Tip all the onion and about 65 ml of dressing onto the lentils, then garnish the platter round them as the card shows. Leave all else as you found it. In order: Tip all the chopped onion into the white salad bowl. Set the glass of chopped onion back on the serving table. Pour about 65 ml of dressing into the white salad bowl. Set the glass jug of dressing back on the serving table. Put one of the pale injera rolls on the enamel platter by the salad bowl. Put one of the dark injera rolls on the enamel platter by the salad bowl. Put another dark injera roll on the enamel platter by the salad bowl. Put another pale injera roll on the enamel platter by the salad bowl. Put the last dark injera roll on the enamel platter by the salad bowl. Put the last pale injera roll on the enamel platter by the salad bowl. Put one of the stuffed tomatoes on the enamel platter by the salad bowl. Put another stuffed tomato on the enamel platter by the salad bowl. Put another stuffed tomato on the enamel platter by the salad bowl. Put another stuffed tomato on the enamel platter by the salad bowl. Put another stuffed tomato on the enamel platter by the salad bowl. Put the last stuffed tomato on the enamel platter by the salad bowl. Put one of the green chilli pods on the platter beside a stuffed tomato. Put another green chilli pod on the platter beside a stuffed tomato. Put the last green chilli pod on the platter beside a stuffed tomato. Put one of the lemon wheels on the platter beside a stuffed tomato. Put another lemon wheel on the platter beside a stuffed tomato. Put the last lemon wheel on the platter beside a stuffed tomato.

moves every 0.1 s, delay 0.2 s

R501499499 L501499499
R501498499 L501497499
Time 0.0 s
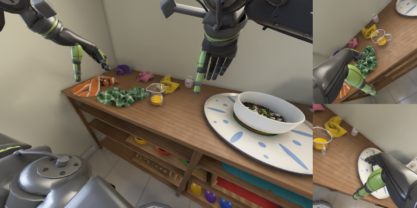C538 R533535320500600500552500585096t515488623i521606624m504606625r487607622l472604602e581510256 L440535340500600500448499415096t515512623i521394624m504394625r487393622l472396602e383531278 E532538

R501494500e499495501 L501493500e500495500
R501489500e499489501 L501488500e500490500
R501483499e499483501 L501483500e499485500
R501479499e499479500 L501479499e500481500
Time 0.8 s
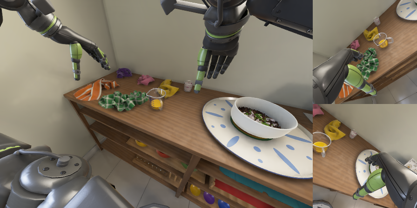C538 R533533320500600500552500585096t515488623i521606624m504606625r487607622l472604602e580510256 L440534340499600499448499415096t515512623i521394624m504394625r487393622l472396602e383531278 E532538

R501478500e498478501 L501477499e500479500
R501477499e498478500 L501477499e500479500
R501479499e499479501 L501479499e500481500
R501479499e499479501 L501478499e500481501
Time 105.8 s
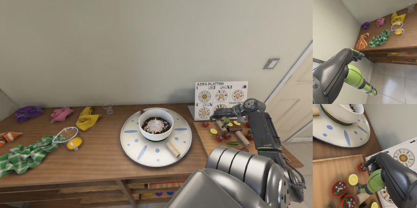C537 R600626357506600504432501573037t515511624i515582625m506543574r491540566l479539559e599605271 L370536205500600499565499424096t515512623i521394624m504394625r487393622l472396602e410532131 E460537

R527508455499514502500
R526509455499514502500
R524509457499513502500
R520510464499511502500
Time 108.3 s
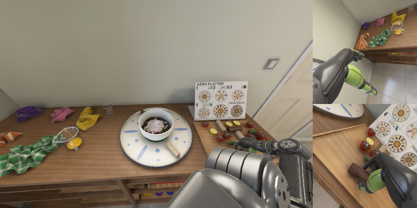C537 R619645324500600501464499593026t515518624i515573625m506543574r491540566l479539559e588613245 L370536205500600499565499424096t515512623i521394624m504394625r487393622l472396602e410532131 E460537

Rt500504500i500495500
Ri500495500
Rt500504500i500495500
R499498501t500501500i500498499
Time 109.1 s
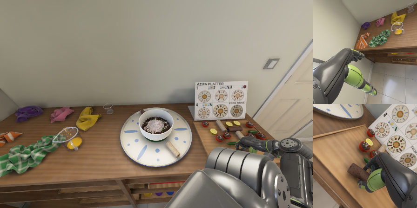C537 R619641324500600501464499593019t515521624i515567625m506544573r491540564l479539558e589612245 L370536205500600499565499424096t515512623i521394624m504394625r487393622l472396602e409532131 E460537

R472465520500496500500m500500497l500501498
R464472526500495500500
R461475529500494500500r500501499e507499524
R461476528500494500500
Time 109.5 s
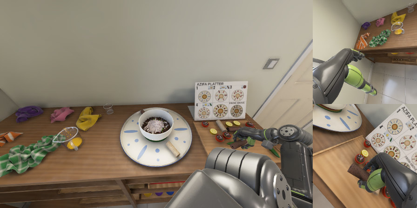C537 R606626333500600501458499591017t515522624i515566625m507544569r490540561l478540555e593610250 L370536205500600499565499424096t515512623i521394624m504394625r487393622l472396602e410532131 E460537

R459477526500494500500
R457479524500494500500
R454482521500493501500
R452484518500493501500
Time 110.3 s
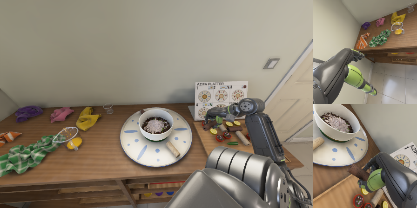C537 R570612349501600501442500581017t515523624i515566625m507544569r490541561l478540555e598606272 L370536205500600499565499424096t515512623i521394624m504394625r487393622l472396602e410532131 E460537

R447496504500492500500
R447498502500492500500
R447499499500493501500
R447500497500493501500
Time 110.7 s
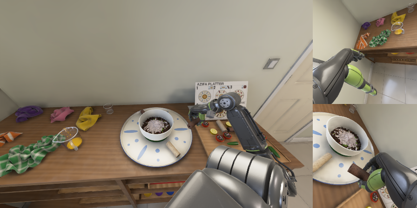C537 R547610351501600500432500574017t515523624i515566625m507544569r490541561l478540555e597604283 L370536205500600499565499424096t515512623i521394624m504394625r487393622l472396602e410532131 E460537

R447500495501492501500
R447500493501492501500
R448500490500492501500
R448500487500492501500
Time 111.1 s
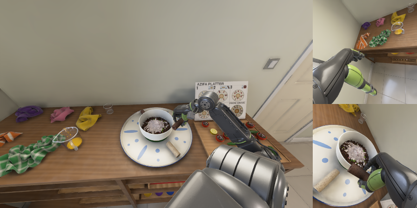C537 R525610348500600501425500566017t515523624i515566625m507544569r490541561l478540555e596599295 L370536205500600499565499424096t515512623i521394624m504394625r487393622l472396602e410532131 E460537

R449501483500493500500
R451501479500493501500e484482535
R454501476500494501500e477492532
R455502473500494501500e467507528
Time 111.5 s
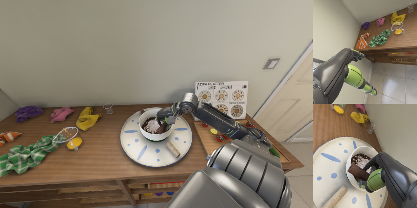C537 R500611340500600501417500556017t515523624i515566625m507544569r490541561l478540555e591591310 L370536205500600499565499424096t515512623i521394624m504394625r487393622l472396602e410532131 E460537

R456504471500494501500e458521522
R457508472500493501500e453529515
R464520477500494501500
R473534484500496501500
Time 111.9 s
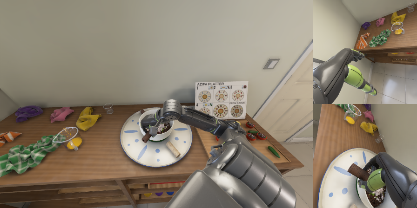C537 R484613329500600501413500549017t515523624i515566625m507544569r490541561l478540555e574597320 L371536205500600499565499424096t515512623i521394624m504394625r487393622l472396602e410532131 E460537

R487544494500497500500
R498548503
R504545507
R504538506500500501500
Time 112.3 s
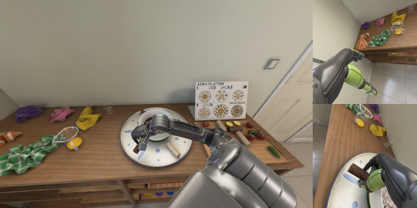C537 R477631326500600501411500545017t515523624i515566625m507544569r490541561l478540555e571606315 L371536205500600499565499424096t515512623i521394624m504394625r487393622l472396602e410532131 E460537

R503528504
R501520501
R501511500
hold
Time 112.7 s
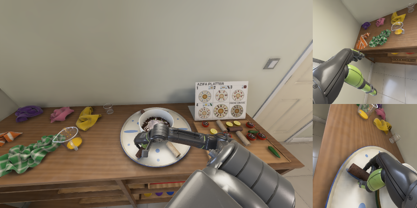C537 R477644327500600501411500545017t515523624i515566625m507544569r490541561l478540555e574608310 L370536205500600499565499424096t515512623i521394624m504394625r487393622l472396602e410532131 E460537

hold
hold
hold
Rt499504500
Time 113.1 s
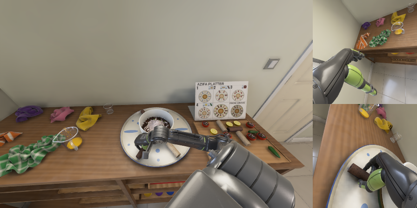C537 R478645327500600501411499545017t515523624i515566625m507544569r490541561l478540555e575609310 L371536205500600499565499424096t515512623i521394624m504394625r487393622l472396602e410532131 E460537

R501499500
hold
hold
Rt500503500i501497500
Rt500501500i500499500
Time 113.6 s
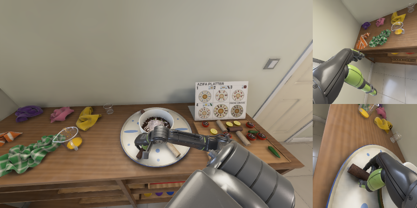C537 R478645327500600501411499545016t514523624i515566625m507544569r490541561l478540555e575609310 L371536205500600499565499424096t515512623i521394624m504394625r487393622l472396602e410532131 E460537

Rt500499500i500501500
Rt500497500i500503500
Rt500495500i500505500
Rt501492500i500510500m500500502r500500502l500500502
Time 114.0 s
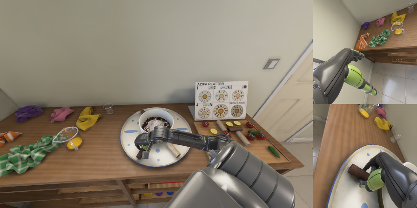C537 R478645327500600501411499545019t514522625i515567625m507544569r490541561l478540555e575608310 L371536205500600499565499424096t515512623i521394624m504394625r487393622l472396602e410532131 E460537

Rt501496500i500508500m500499503
R501500500m500500504
Rm500500503r500500502l500500502
Rm500501502r500500502
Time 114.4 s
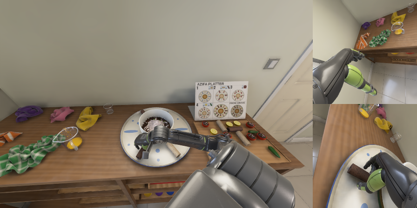C537 R478645327500600501411499545029t515516624i515577625m507543572r490541563l478540557e575608310 L371536205500600499565499424096t515512623i521394624m504394625r487393622l472396602e410532131 E460537

R500498500r500500502
R500489500m500500501r500500502
R500478499l501499501
R498466495r500499501
R498457493
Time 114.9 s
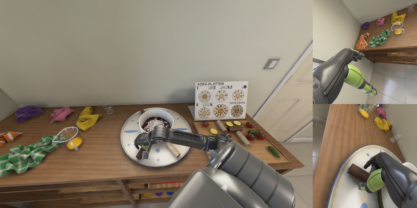C537 R478642327500600501411499545029t515516624i515577625m507544574r490541565l478540558e574608311 L371536205500600499565499424096t515512623i521394624m504394625r487393622l472396602e410532131 E460537

R509456501500499499500
R523461513501498499500
R533472524501496499500
R539481530501496498500
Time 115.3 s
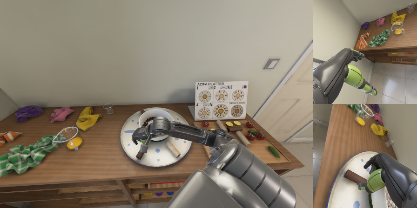C537 R480625327500600501410500544029t515516624i515577625m507543574r490540566l479539559e576600317 L371536205500600499565499424096t515512623i521394624m504394625r487393622l472396602e410532131 E460537

R542485532501496498500e542452493
R541486532502496498500e537457488
R539488529502496498500e526479483
R538490525502496498500e517504478
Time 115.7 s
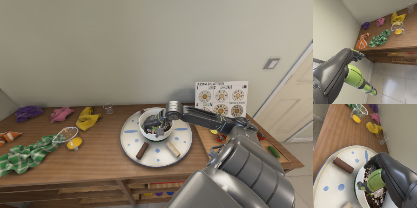C537 R498616341503600504407501538029t515516624i515577625m507543574r490540566l479539559e592581315 L370536205500600499565499424096t515512623i521394624m504394625r487393622l472396602e410532131 E460537

R541491523502496498500
R546491523502496498500
R550493521502496498500
R551495518503495498500
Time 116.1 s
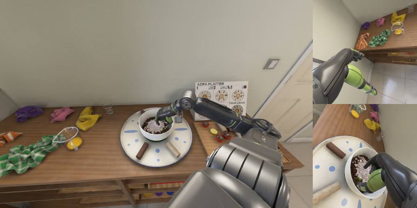C537 R513613350505600507406502533029t515516624i515577625m507543574r490540566l479539559e598586305 L370536205500600499565499424096t515512623i521394624m504394625r487393622l472396602e410532131 E460537

R551496516503495497500
R552496514502495497500
R552497511502495497500
R552499510503496497500
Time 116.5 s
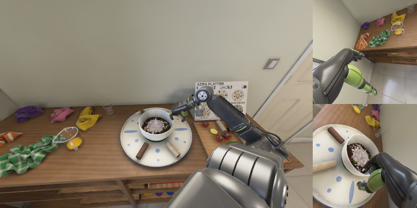C537 R535610358506599511404503526029t515516624i515577625m507543574r490540566l479539559e600592296 L370536205500600499565499424096t515512623i521394624m504394625r487393622l472396602e410532131 E460537

R553500508503496497500
R553501507502495498500
R553502505502495498500
R553503504502495497500
